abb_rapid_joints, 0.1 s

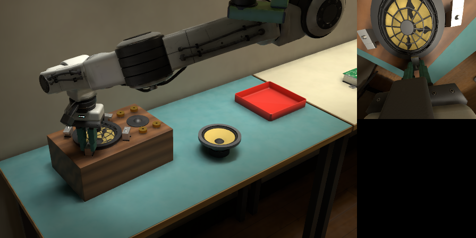R joints -44 82 113 72 -89 -66 49, 862 56 951, 0 0 -100, -98 -19 0, 17. Torso joints 575. Base. Camera 329 967 1650, 25 -82 -51, -96 -29 0
MoveAbsJ [-44.2,82.2,113.0,72.5,-89.2,-65.8,49.2], vmax, fine, tool0;
g_MoveTo 17.2;
Set_torso [574.6];
Set_base [0.0,0.0,0.0];

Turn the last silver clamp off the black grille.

MoveAbsJ [-44.4,83.7,112.9,73.6,-90.3,-66.3,37.9], vmax, fine, tool0;
g_MoveTo 9.2;
